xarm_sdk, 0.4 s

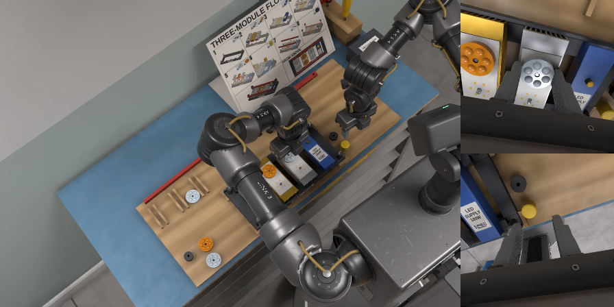R 402 -155 114, 0 0 -100, -5 -100 0, 41. L 466 35 74, 0 0 -100, 7 -100 0, 41. Base. Camera -57 468 1499, 40 -18 -90, -57 -82 -9
right.set_servo_cartesian([402.2, -154.6, 113.9, -180.0, 0.1, -3.0])
right.set_gripper_position(316)
left.set_servo_cartesian([465.9, 34.6, 73.6, -179.8, 0.0, 4.3])
left.set_gripper_position(317)
base.move(0.0, 0.0, 0.0)

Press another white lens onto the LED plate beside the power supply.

right.set_servo_cartesian([402.2, -154.6, 113.6, -180.0, 0.1, -3.0])
left.set_servo_cartesian([466.0, 34.6, 69.5, -179.9, -0.1, 4.2])
left.set_gripper_position(410)
